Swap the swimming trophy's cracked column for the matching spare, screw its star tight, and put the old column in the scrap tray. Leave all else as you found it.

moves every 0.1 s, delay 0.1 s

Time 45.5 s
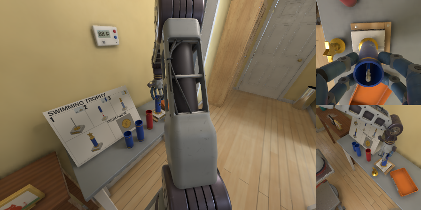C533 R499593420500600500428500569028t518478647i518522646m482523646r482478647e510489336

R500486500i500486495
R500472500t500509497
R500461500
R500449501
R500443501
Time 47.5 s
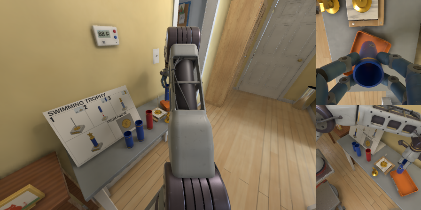C533 R519582447500600500428500569024t519480646i518520646m482521645r482480646e519505354

hold
R505507502
R510517505
R512529506
R509534504
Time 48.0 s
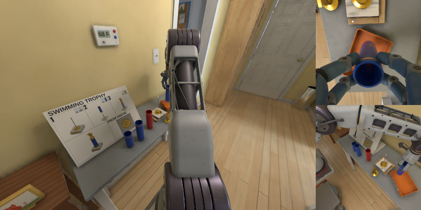C533 R521586449500600500428500569024t519480646i518520646m482521645r482480646e520507356

R504531502
R501523500
R500516500
R500511500
R500506500
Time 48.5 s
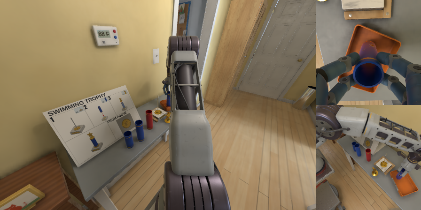C533 R524600450500600500428500569024t519480646i518520646m482521645r482480646e521511359

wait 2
Rt500504499i500493498m500493498r500507498
R500500500t500501500i500499500m500499500r500501500
Rt500499500i500501500m500501500r500499500
hold
Rt500499500i500501500m500501500r500499500
Rt500499500m500501500
R500500500t500495500i500505500m500505500r500495500
R500490500t500489500i500510500m500511500r500489500
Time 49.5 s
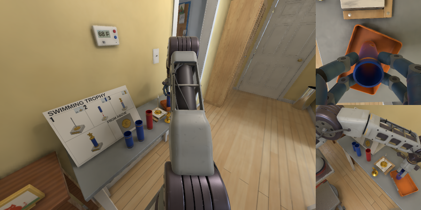C533 R524601450500600500428500569029t519478646i518523646m482523646r482478646e521511359

R500476500t500487500i500514500m500513500r500486500
R498459496i500510500r500490500
R494449490m500505500
R486454476m500502501
R476470460i500501501
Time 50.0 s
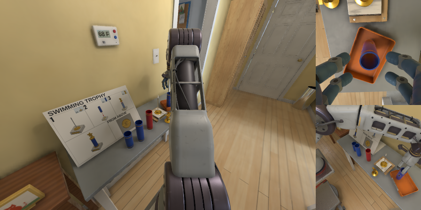C533 R522583447500600501428500569055t519464646i518535646m482536646r482465646e520506355

R470485448
R468495445
R468500444
R467500444
R467499444
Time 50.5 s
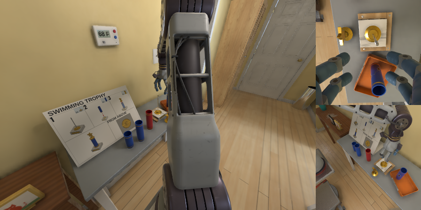C533 R506578420500600501428500569056t519464646i518536647m482536647r482464646e514487332

R468500444
R468500444
R468501444
R468504444
R468507445499500500500
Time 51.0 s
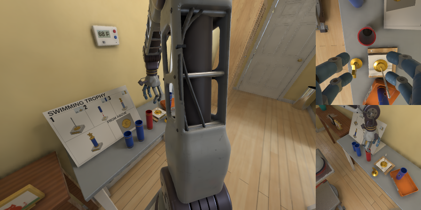C533 R489578391500600501428500569056t519464646i518536647m482536647r482464646e510476309

R468510446
R470511448
R475509456
R482507468
R490504483
